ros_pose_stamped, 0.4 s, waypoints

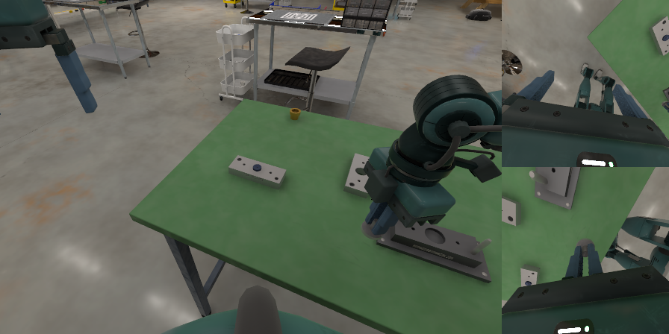R 343 -204 1011, 0 2 -100, -99 -17 0, 11. L 385 285 1198, -1 0 -100, 20 -98 0, 110. Base. Head 1 43. Camera 112 2 1347, 74 2 -68, 2 -100 0
right_pose: {position: {x: 0.3434, y: -0.2043, z: 1.0112}, orientation: {x: -0.765, y: 0.644, z: 0.006, w: 0.005}}
right_gripper: {position: 0.0107}
left_pose: {position: {x: 0.3851, y: 0.2851, z: 1.1982}, orientation: {x: 0.995, y: 0.102, z: -0.005, w: 0.002}}
left_gripper: {position: 0.1100}
base: {forward: 0.0000, left: 0.0000, turn_left: 0.000}
head: {pan: 0.023, tilt: 0.744}

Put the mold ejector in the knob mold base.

right_pose: {position: {x: 0.3657, y: -0.3038, z: 1.0112}, orientation: {x: -0.535, y: 0.845, z: 0.002, w: 0.001}}
right_gripper: {position: 0.0003}
left_pose: {position: {x: 0.3849, y: 0.2846, z: 1.1987}, orientation: {x: 0.995, y: 0.102, z: -0.005, w: 0.001}}
base: {forward: -0.0003, left: 0.0000, turn_left: 0.000}
